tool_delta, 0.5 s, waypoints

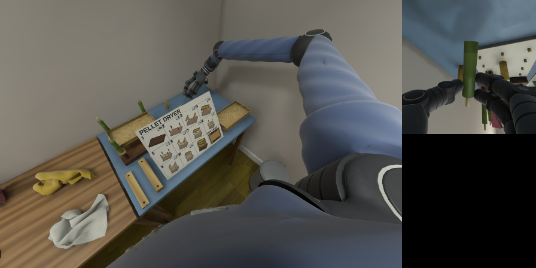R -107 577 801, -70 66 -28, 37 0 -93, 17, tips 0 -21 176, 15 19 178, -15 19 178. Base. Camera 1479, 0 80 60, 100 0 0

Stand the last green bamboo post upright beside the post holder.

R498493508501456501485t500509497i500493497m500493498 B500500500
